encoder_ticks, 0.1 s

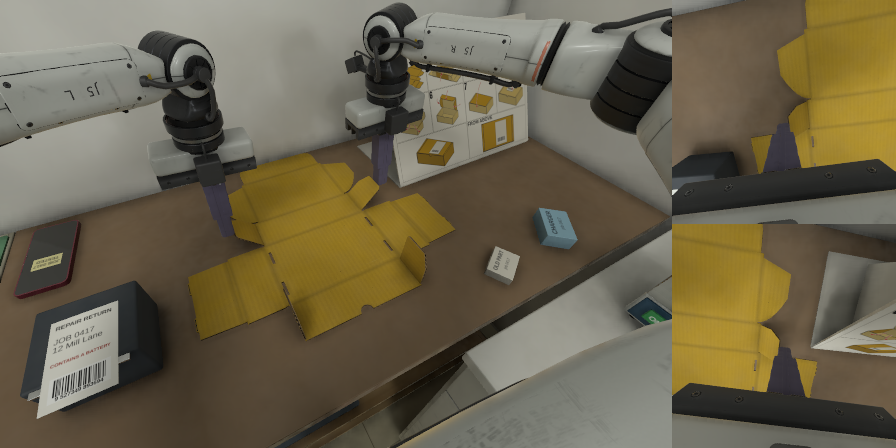R joints 98 41 -100 73 -86 89 -152, 561 -305 59, 0 -6 -100, 6 -100 6, 0. L joints 102 0 -108 58 -72 85 -121, 540 8 59, -1 6 -100, 7 -100 -6, 0. Torso joints 292. Base. Camera 143 -31 441, 63 -27 -73, -39 -92 0
3163,2515,913,2881,1070,3061,317,0,3207,2051,818,2707,1233,3010,666,0,292,0,0,2048

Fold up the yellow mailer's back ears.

3148,2519,944,2871,1118,3048,304,0,3198,2070,846,2728,1241,2963,673,0,291,0,0,2048
